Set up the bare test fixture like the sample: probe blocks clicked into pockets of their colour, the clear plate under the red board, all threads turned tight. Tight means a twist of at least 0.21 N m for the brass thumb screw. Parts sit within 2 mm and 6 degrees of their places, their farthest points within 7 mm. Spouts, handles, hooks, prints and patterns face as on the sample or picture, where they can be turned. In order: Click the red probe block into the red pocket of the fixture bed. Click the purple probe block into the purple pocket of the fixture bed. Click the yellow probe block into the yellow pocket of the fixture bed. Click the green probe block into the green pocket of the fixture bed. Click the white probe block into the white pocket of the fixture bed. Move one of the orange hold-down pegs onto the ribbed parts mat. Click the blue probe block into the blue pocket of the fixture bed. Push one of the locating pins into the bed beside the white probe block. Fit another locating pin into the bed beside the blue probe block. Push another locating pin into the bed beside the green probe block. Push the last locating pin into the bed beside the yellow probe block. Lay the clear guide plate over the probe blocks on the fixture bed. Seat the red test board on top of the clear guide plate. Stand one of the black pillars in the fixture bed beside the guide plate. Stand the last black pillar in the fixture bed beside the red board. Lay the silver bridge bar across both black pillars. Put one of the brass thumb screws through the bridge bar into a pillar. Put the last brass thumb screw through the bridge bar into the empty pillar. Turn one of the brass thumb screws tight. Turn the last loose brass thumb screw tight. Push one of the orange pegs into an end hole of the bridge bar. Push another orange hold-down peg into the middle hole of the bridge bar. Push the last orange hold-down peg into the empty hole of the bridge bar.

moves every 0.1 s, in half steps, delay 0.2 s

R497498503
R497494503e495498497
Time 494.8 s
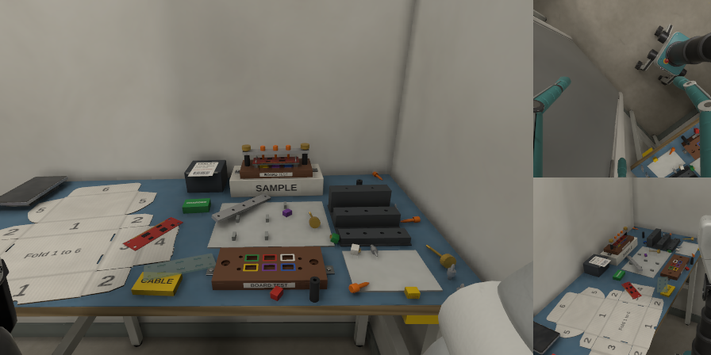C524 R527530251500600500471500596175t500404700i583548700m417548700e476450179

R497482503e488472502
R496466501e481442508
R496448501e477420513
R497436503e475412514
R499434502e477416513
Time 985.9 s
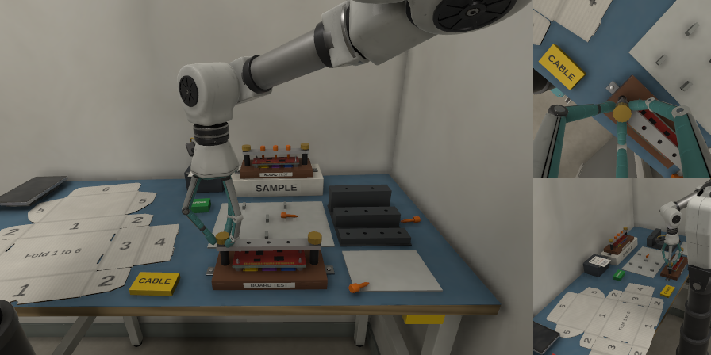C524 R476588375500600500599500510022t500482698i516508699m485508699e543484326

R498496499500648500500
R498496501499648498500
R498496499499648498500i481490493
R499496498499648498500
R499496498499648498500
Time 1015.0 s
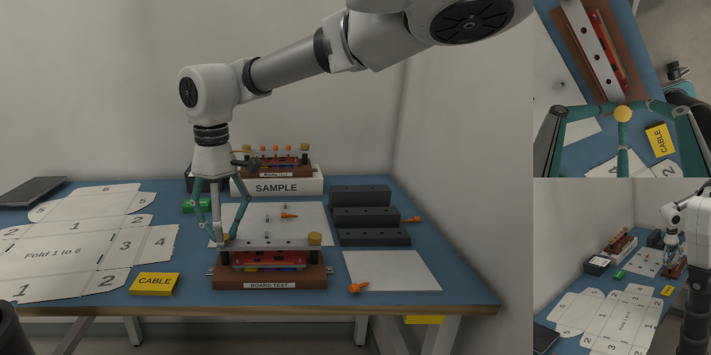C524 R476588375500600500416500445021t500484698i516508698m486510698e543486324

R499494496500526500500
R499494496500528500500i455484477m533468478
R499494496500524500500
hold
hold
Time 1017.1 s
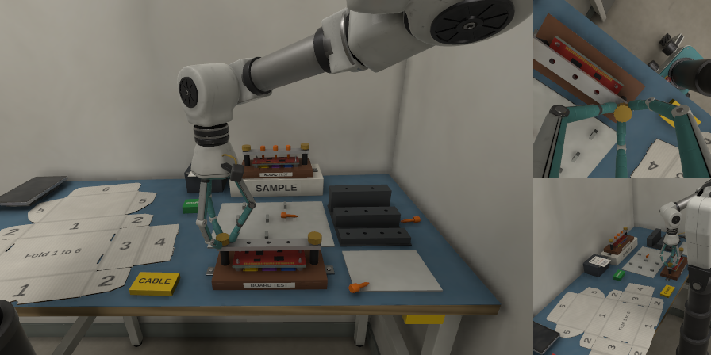C524 R476588375500600500400500492020t500484698i516508698m485507698e543486325

Rt500515495i476492490m519485491
R497494497500500500500t500499500i500500501m500500501
R497494497500498500500i501501500m499500500
R497496497500496500500t500499500m499500500
R498498499500496500500t500499499i501502499m499500499
R498498499500494500500t500498500i502501500m499500500
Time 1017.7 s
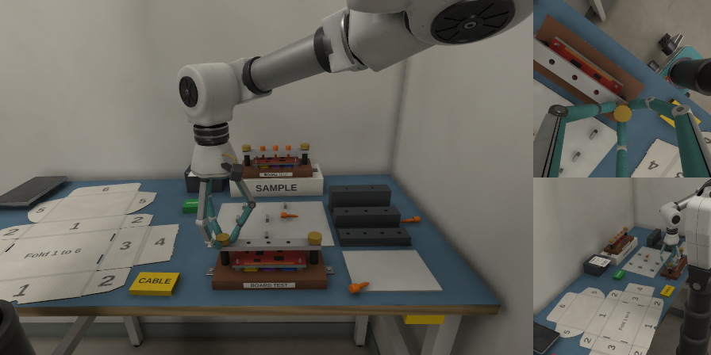C524 R476588375500600500400500492025t500482698i518508699m483509699e543486324

R498496499t500497500i503502500m498501499
R498494499500494500500i502501500
R498488499t500498500i501501500m498502500
R498480499499496498500t500498501i501501501m498502501
R498476499t500497501i501502501
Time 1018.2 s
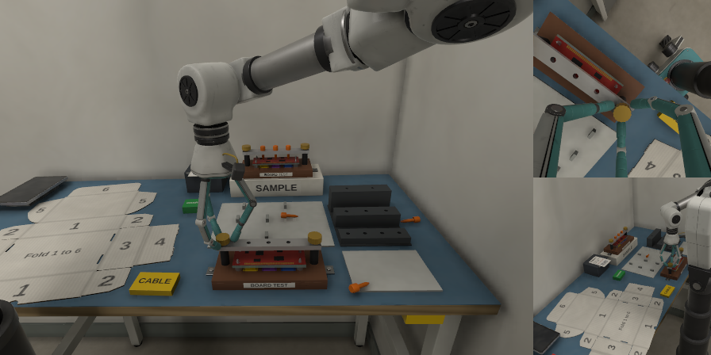C524 R476588375500600500401500488031t500479698i520510699m481509698e543486324

R498478499m499502501
R498484499
hold
hold
hold
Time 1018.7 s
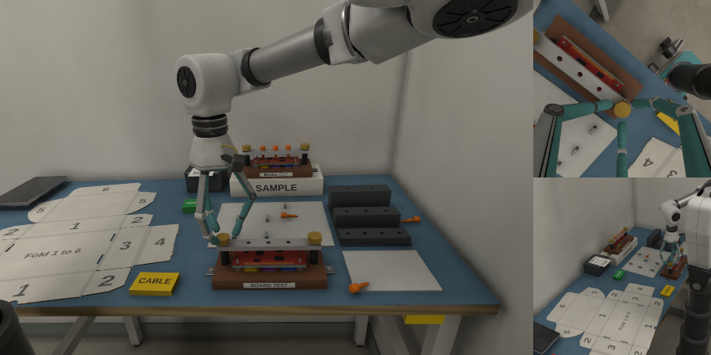C524 R476584375500600500401500487036t500476699i521512700m479512700e543485324

hold
R499490502501500498500
R500482506502500493500t500502500i497499500m503498500
R504476520502500485500t500503499i495497498m505497498
R510474534501502477500t500514496i482490494m518489494
R520476552502504466500t500500501i499499500m501499500
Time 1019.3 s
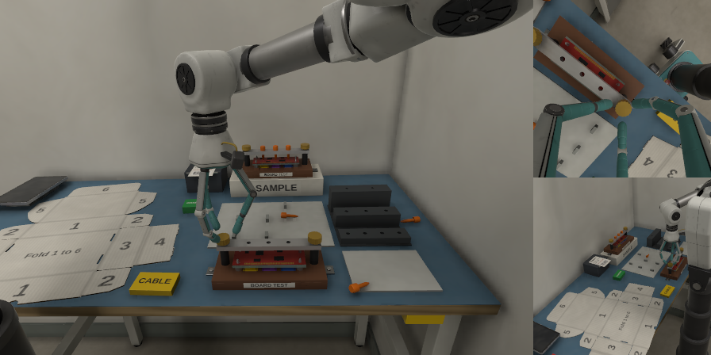C524 R477583375501600500401501487035t500476699i521512700m479512700e543485325

R529482569504504457500t500508498i489494497m511494497
R532492580504504451500t500495502i508505503m492505503
R537502587503504449500
R538512593505504448500i509505503m491505503
R541520596505504448500t500498501e444536598
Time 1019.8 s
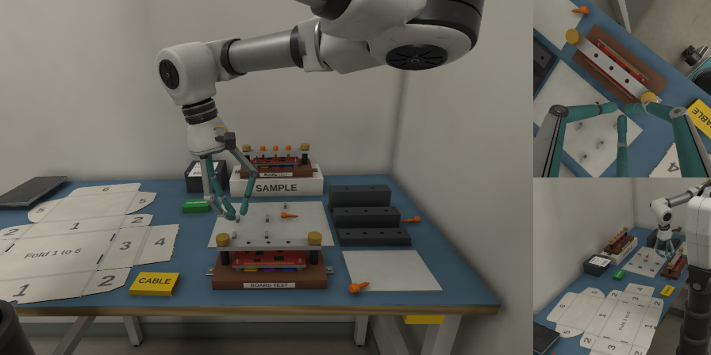C524 R483579386524597501404524489011t500485697i509505696m491505697e538494338

R541532594505504448500e442516607
R543540596507504448500e438496615
R543550594507504448500e431490617
R543556587507502448500e422490615
R539562580508502450500e413496608
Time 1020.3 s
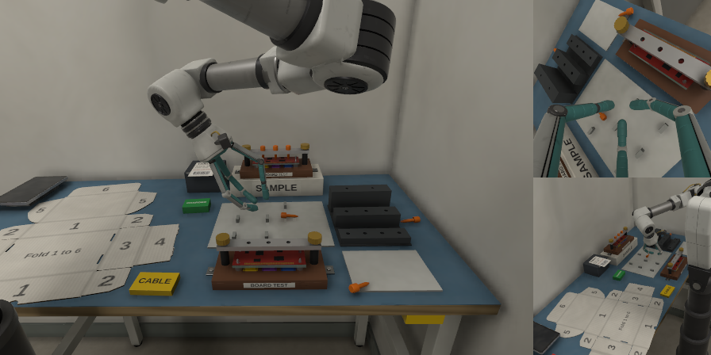C524 R494584406557582502418557493028t500479700i518510699m483510699e526502360

R533564569507502454500e408504597
R527554555506500465500e417506577
R518542538505500474500e431506556
R511524522504500484500e459502531
Re479502515
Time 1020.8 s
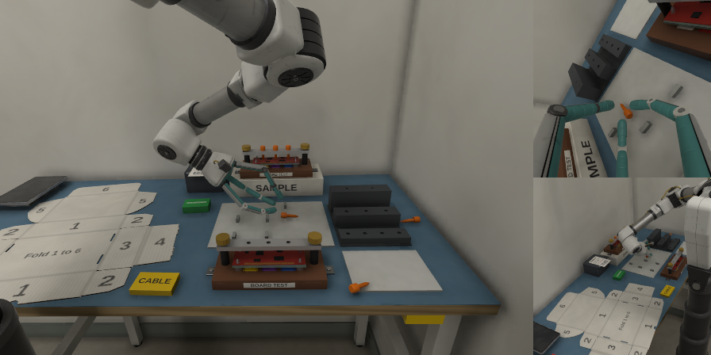C524 R504595422581559503441581497028t500479700i518510699m482510699e508502382

hold
hold
hold
R499504498
R504510499e497498503
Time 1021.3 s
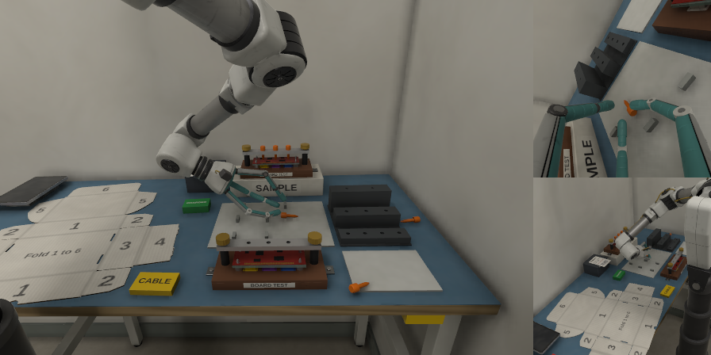C524 R506598425585553504447585498028t500479700i518510699m482510699e503502386

R508518500e493496506
R512520498e492494509
R512522498
R510520499
R508516498
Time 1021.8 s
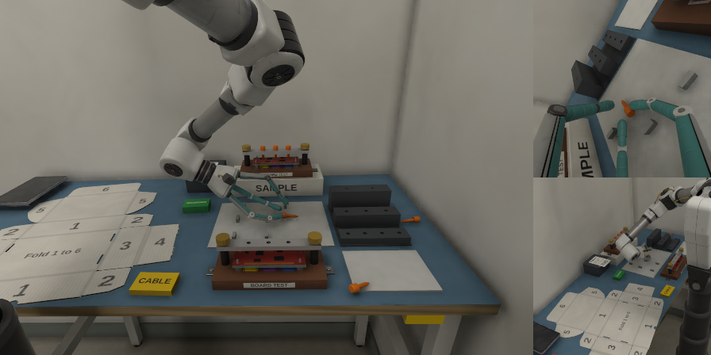C524 R507601425585553504447585498028t500479700i518510699m482510699e502502387

R506512498
hold
hold
hold
Rt500503500i498500500m502499500
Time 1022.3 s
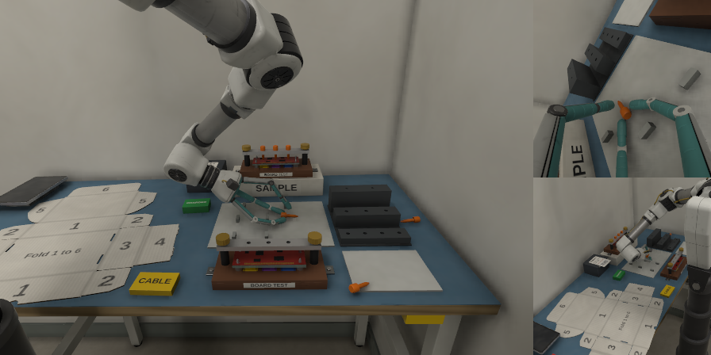C524 R509604425585553504447585498028t500479700i518509699m482509699e501503387

Rt500505500i496499500m504498500
Rt500505500
Rt500505500i496499500m504498500
Rt500505500i496498500m504498500
hold
Rt500502499i497498499m503499499
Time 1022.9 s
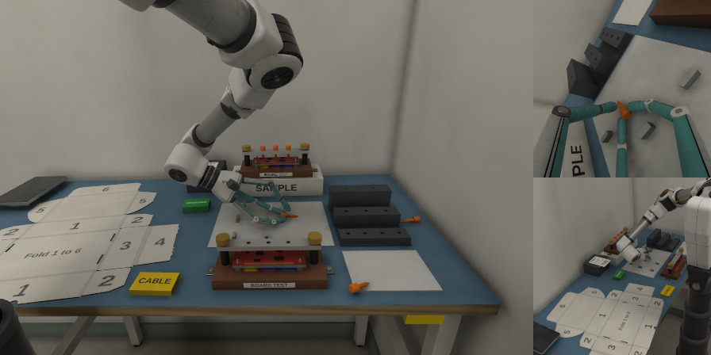C524 R509604425585553504447585498018t500485700i514508699m486507699e501503387

Rt500505498i492496497m508496497
R498496499t500507497i488494495m512494495
R497486497501500504500
R496470493500500508500
R495448483499500517500
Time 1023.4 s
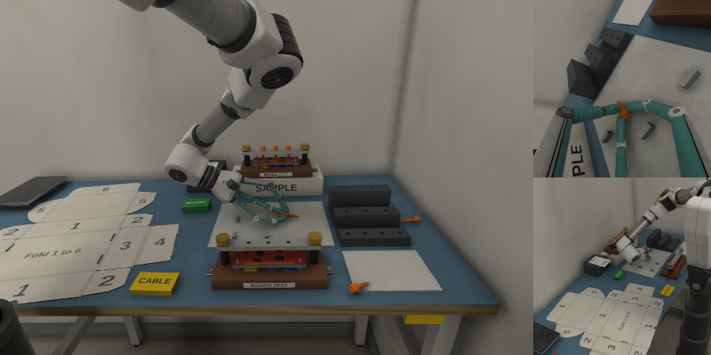C524 R509604425585553504447585498011t500491698i512506699m488505699e501503387

R494430473499500525500
R492416459498500536500
R489410449497500545500m512496496
R487412441496500549500
R483418436497500551500
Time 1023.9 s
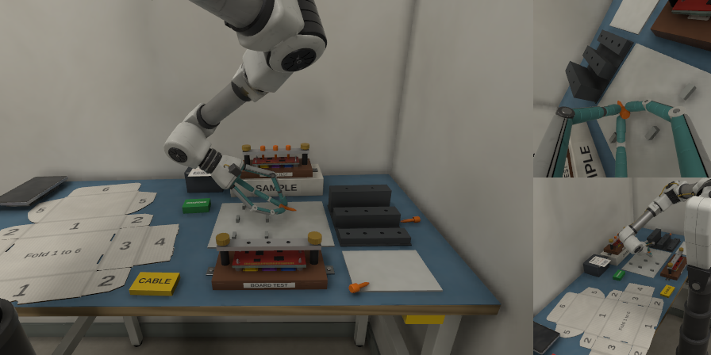C524 R508595422577564504436577498010t500492698i512505699m488505699e512494382

R482428432497502551500i489496496
R482436428497502551500e583440379
R482444426497502551500
R482452426497500551500
R482460426497500551500
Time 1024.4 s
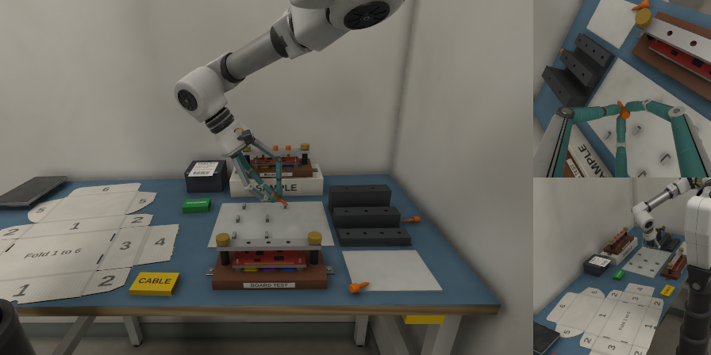C524 R503581409550587502413550496010t500492698i512505699m488505699e533480361

R482466426497500551500
R482474428497502551500m512497496
R482480428497502551500
R483486430497502553500
R484492434499500552500m512496496
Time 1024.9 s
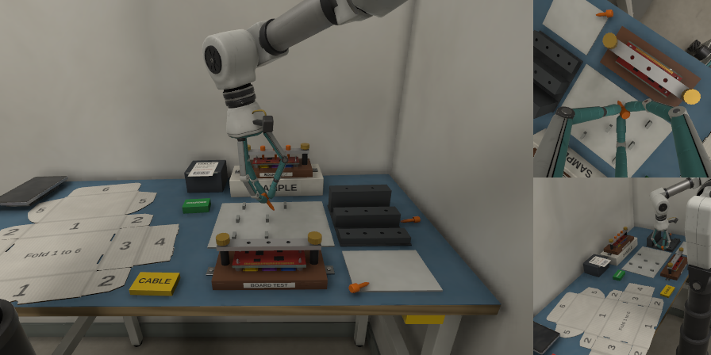C524 R498575394516599500401516496010t500492698i512505699m488505699e543472333

R487498437499500552500
R489504443499500551500
R491512450499502544500i488497496
R493520462499502538500
R494524475499500525500
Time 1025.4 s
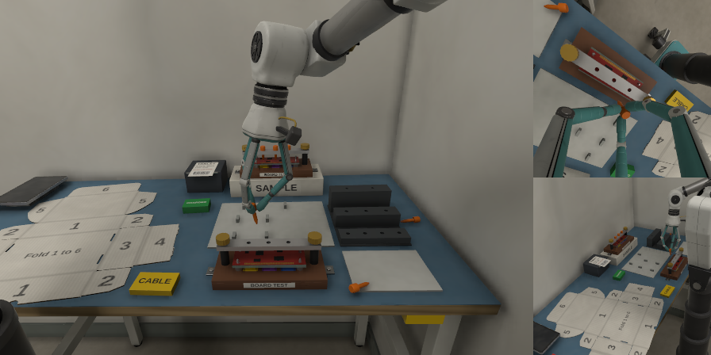C524 R492574380479598498402479496010t500492698i512505699m488505699e545468309

R497522484499500517500
R497514490
hold
hold
hold
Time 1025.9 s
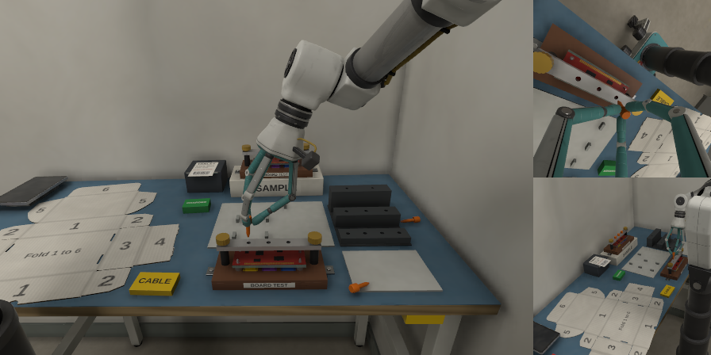C524 R491578375461592498408461496010t500492698i512506699m488505699e545467304

hold
R496500499501500498500
R496502499500500494500
R496504499502500491500
R496504499502500491500
R496506499
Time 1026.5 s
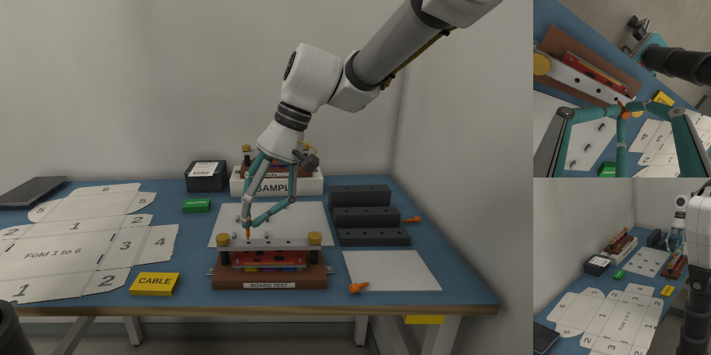C524 R491578375462593498407462496010t500492698i512506699m488505699e545467304

R495506497500500494500
R497508497
R498508499499500498500m513497496
R498506499
R498504499
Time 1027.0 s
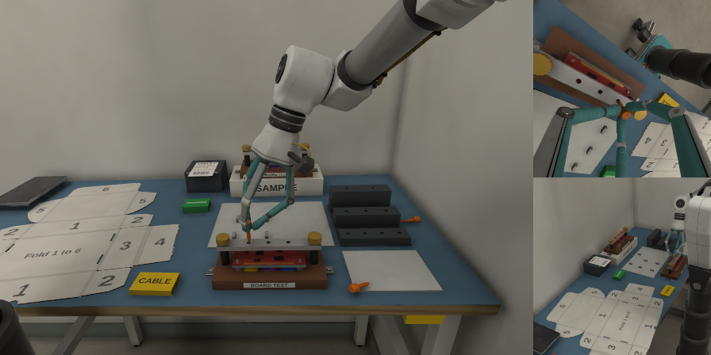C524 R490580375466594498406466496010t500492698i512506699m488505699e545467305

hold
hold
Rt500503499
hold
hold
R497500497
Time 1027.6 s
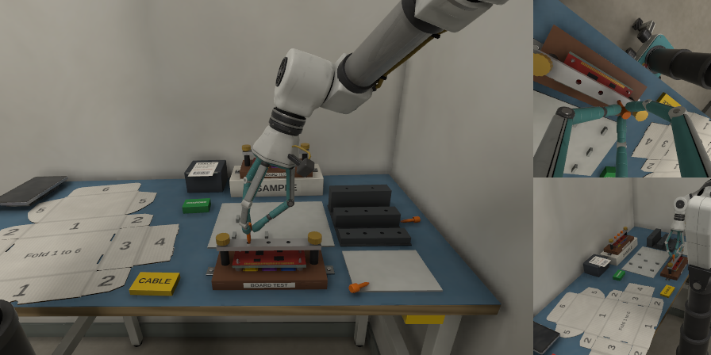C524 R491581375466594498406466496010t500492698i512506699m489505699e545467306

R497502497
R497506497
R498508499
R498508499
R498508499i487497496
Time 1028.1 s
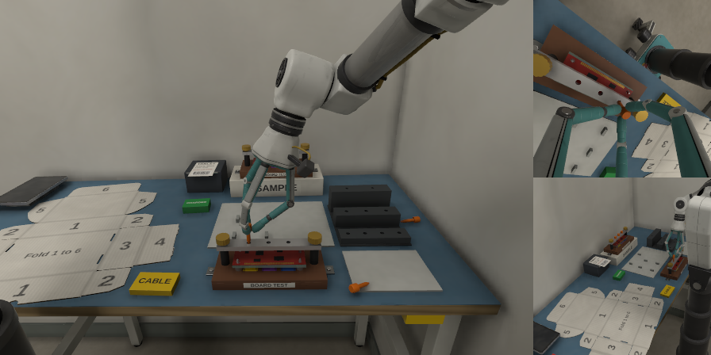C524 R490582375466594498406466496010t500492698i512506699m489506699e545468306

hold
Ri488497496m512496496
hold
hold
Rt500501500i494498498m506498498
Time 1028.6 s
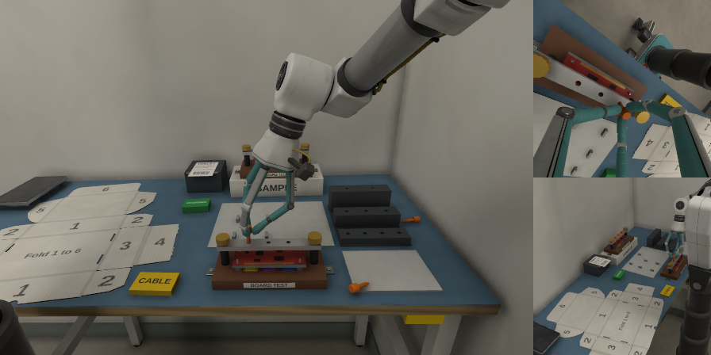C524 R490583375466594498406466496010t500493697i512506699m489506699e545468307

Rt500499500i500499500m500500501
Ri501500500m499500500
Rt500498500i501501500m499501500
Rt500497500i502502500m499501499
Rt500497500i502502500m498502500
Rt500493501i504503500m496503500
Rt500493501i502502500m497503500
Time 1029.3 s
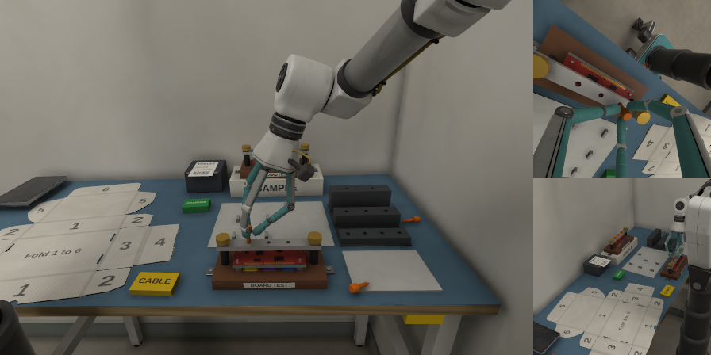C524 R491583375466594498406466496014t500490698i514507699m486507699e545468307

Rt500494501m498502500
Rt500496501
R498494499i500500501
R499486498501500498500
R497478497500500494500t500504500i497498500m504498500
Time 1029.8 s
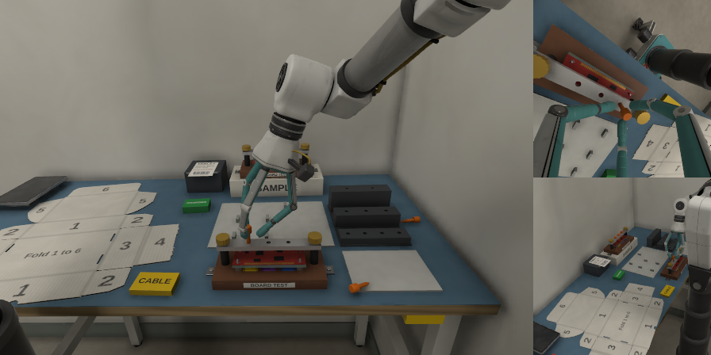C524 R491583375466594498406466496026t500481699i517510699m483510699e545468307

R493470498500500487500i495497500
R489468497501500481500t500504500
R487468498501500475500t500504500i496498500m503498500
R485474498502500470500t500504500i496497500m503498500
R483480499501500468500t500504500i496497500m503498500
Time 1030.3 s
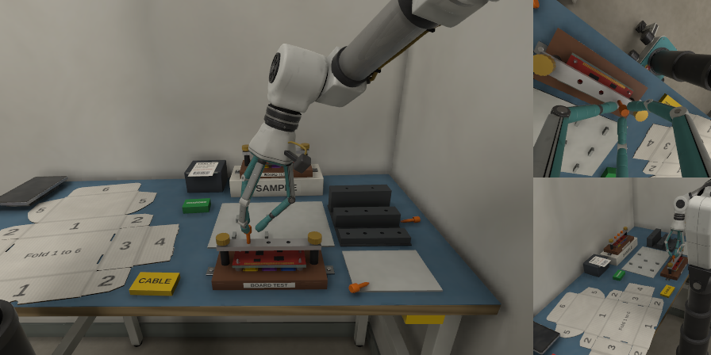C524 R491580375472596499404472496018t500485699i513508700m486508699e545467306

R483490499501500468500t500504500i496498500m503498500
R485496498502500472500t500504500i495498500m503498500
R487502498501500477500t500504500i495498500m503498500
R491504498501500483500t500504500i496497500m503498500
R493506498501500489500t500504500i497498500m503498500
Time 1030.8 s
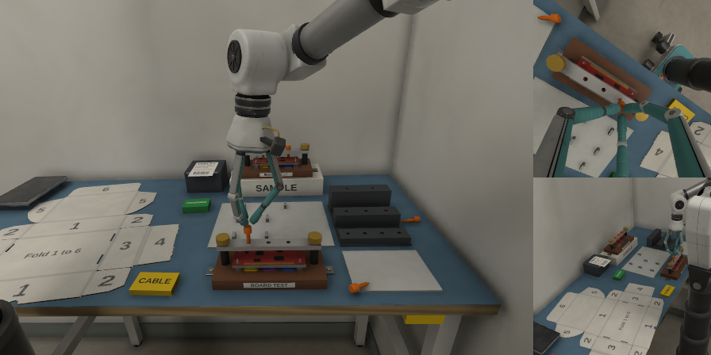C524 R489577375492600499400492496005t500491699i507504700m491505699e545469312

R496510499t500505500m504498500
R497514497t500504500m504498500
R497520497t500502500m501500500
R499526496t500506497i492494496m507496497
R498530499t500510496i487491494m512493495
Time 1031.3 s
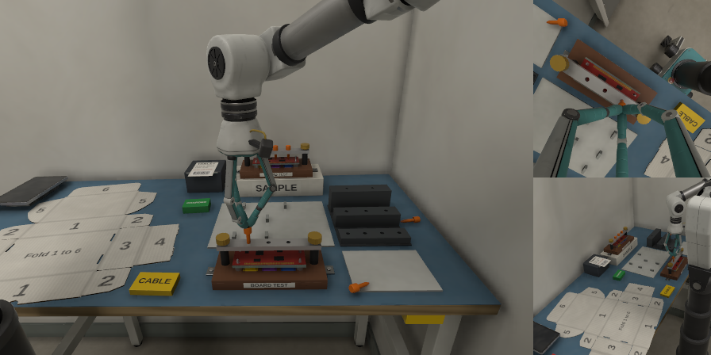C524 R489578375500600500400500496000t500495700i505503700m494504700e545470316

R498530499t500513495i484490493m515491493
R498530499t500510497i487491495m512493495
R499532498t500510496i487491494
R499532496t500511496i485490494m514492494
R499528498t500512495i485490493
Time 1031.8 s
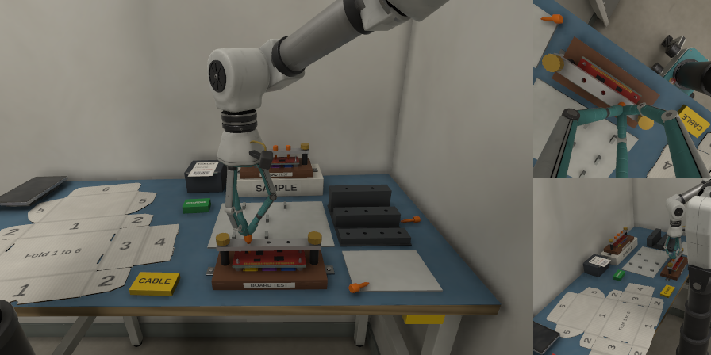C524 R489583375500600500400500496000t500496699i503503700m495503699e545472319

R499530498t500508497i490493496m509495496
R499532498t500508498
hold
R499526498
R499522498
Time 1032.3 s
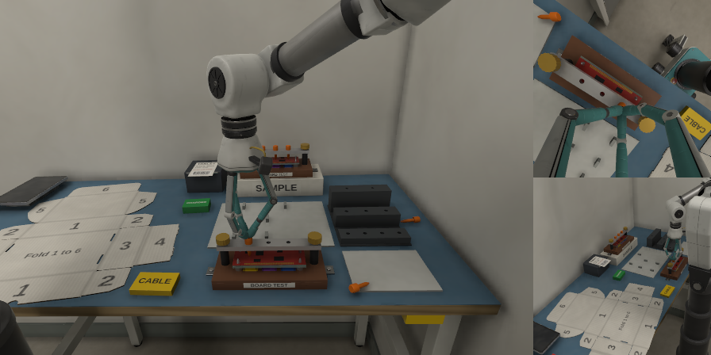C524 R489585375500600501400500496000t500496698i503503698m494503699e545472319

R499510498t500506499i492494498m509496497
R499494498t500501500i498497500m503499499
R499480498t500494501i506502501m497502500
R499472496t500486501i513506501m490506500
R497470497t500486500i513507500m489507500
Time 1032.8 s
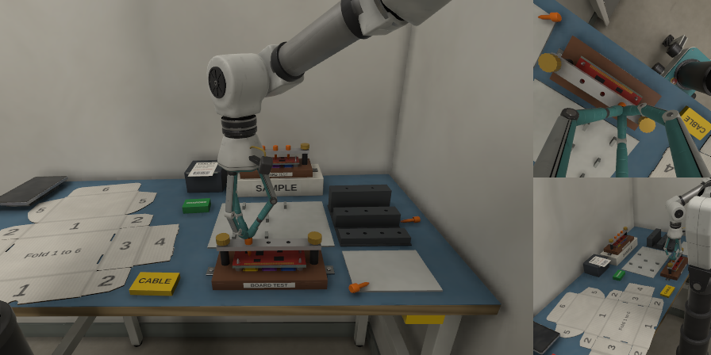C524 R489585375500600500400500496000t500495699i503504699m494503699e545472319

hold
Ri504502500
hold
R498496499
hold
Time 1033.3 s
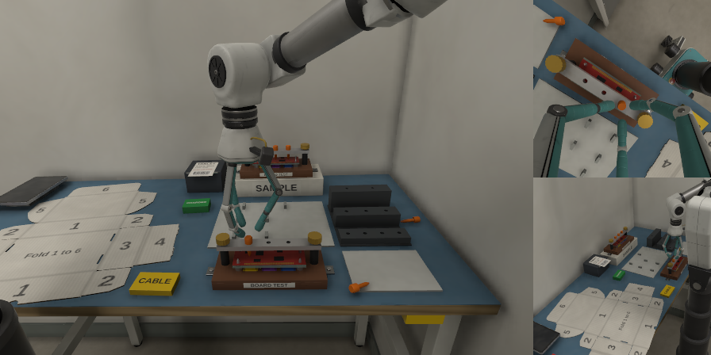C524 R489581375500600500400500496028t500480699i517510699m482510699e545471317

R499496498
R511494495500506500500
R526488488499512498500
R551484476499522498500
R576480467500528500500
R600486457500536500500
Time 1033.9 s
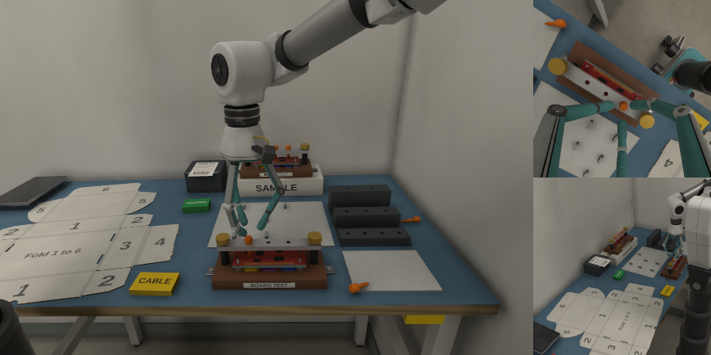C524 R491580374500600500400500499028t500480699i517510699m482510699e545470315

R615496453500538500500
R619512452500538500500e483478396
R619528452500538500500e482486413
R612546456502536499500e485494438
R604562458501534498500e492496467
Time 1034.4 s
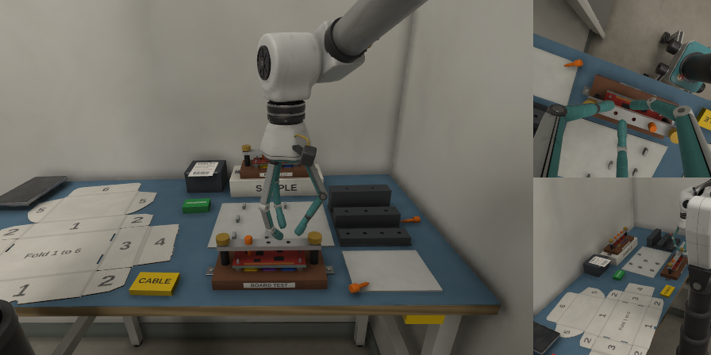C524 R510579366500600500402500522028t500480699i517510699m482510699e544463296

R591576462499532498500
R578580466499528498500
R557570474499522498500
R538554482501516498500
R520532490
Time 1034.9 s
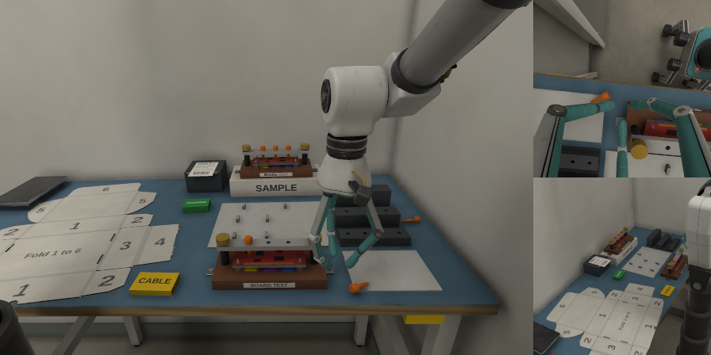C524 R531592358499600500410500545028t500480699i517510699m482510699e542463290

hold
R500502500500502500500
hold
R496498499
hold
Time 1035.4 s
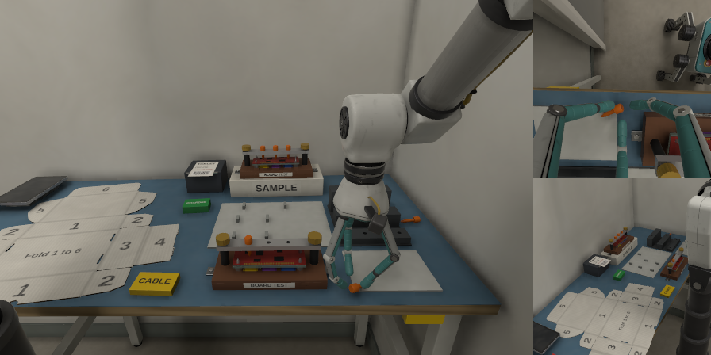C524 R537599356500600500414500551028t500480699i517510699m482510699e543464292

hold
hold
R496498499
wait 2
R496504499500502500500
R496512499
R496522499
R496526501500502500500
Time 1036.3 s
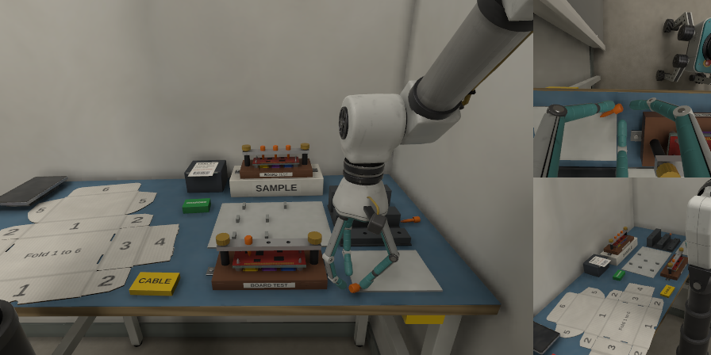C524 R537599356500600500414500551028t500480699i517510699m482510699e543464293

R496524501
R496518499
R496510499
R498504499
R498500499
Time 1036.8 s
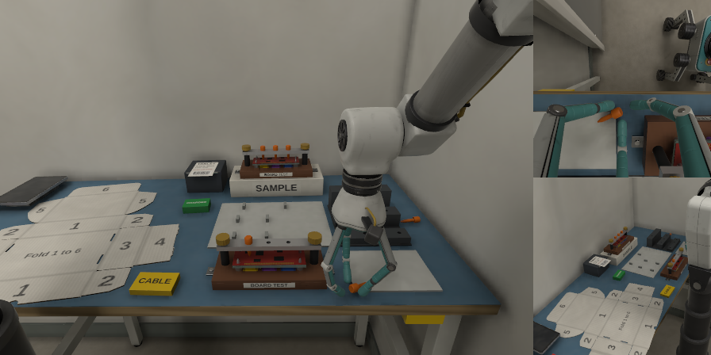C524 R536604356500600500415500552028t500480699i517510699m482510699e544465297

hold
hold
Rt500504500i496497500m504497500
hold
Rt500504500i496497500m504498500
Rt500504500i496498500m504498500
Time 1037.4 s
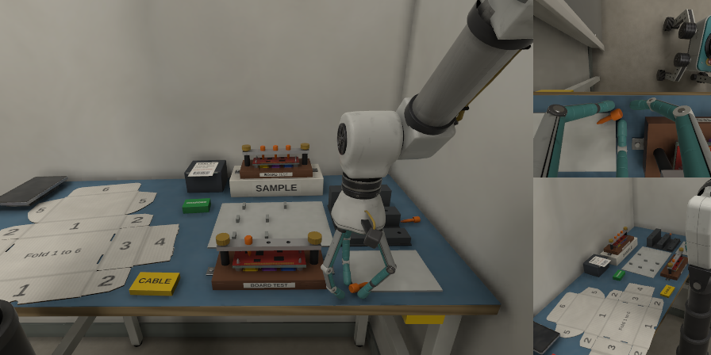C524 R536605356500600500415500552026t500481699i517510699m483510699e544466297

Rt500504500i496498500m504498500
Rt500501500i499500500m501499500
Rt500503499i495497498m506496498
Rt500507497i491495496m511492495
R496490499t500509497i490494496m512492495
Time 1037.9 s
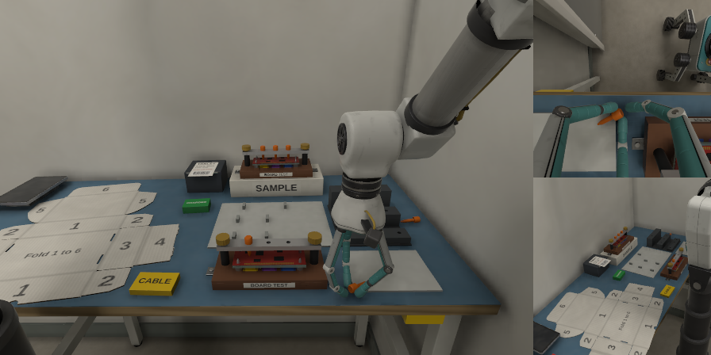C524 R536605356500600500415500552015t500485700i511506699m487508700e544466297

R494480500t500510497i492495497m510490495
R490456501i495497498
R482430503497500505500t500506498i499500500m505491497
R471406509493500511500e491488455
R463392515489498518500
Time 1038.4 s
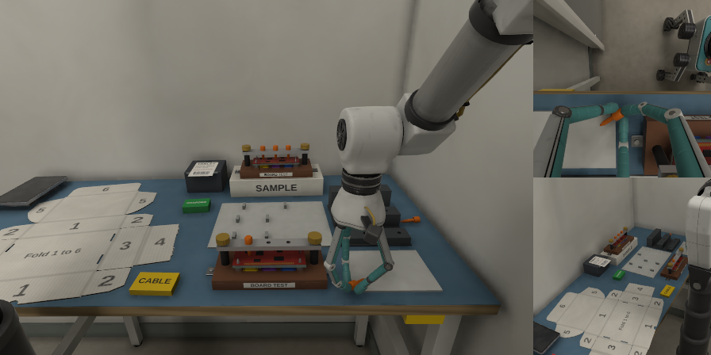C524 R536603356500600500415500552008t500487699i504502697m490508699e543465296

R451392523487500525500m505491497
R440406531483500532500t500507498i498498499m507490497
R430426538480504537500t500508497i496498498m508489496
R422444545479506542500t500509497i495497498m509488495
R422458545478508544500
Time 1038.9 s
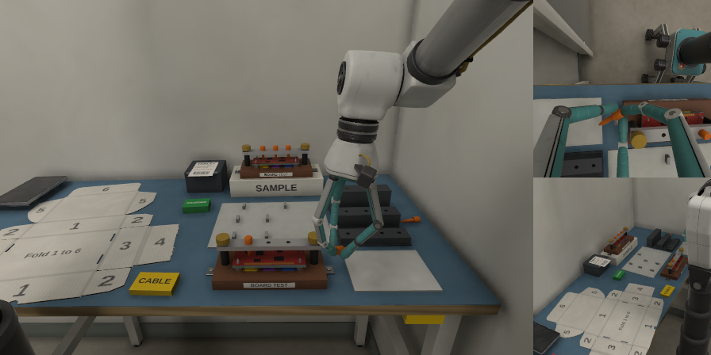C524 R528583359487599493415493553009t500486699i504503697m489508699e542463290

R429470540480510544500t500508498i498499499m508489496
R443480534482512545500t500506499i501500501m506491497
R461492524486516544500
R475500516489518545500t500507498m506490497
R484506509490520545500i498499499m506491497
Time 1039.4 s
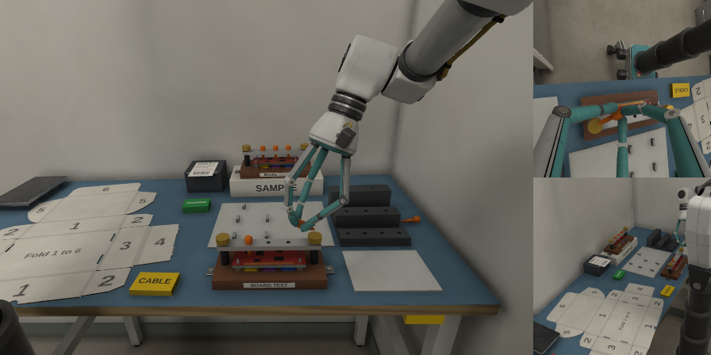C524 R512574367458589481423476559008t500486699i504502697m489507699e545466303

R488508508490522545500
R490510507490522543500t500508497i497499498m507490496
R490510507492524542500i498499499
R490510507492522542500
R489512505492522542500t500508498m508489496
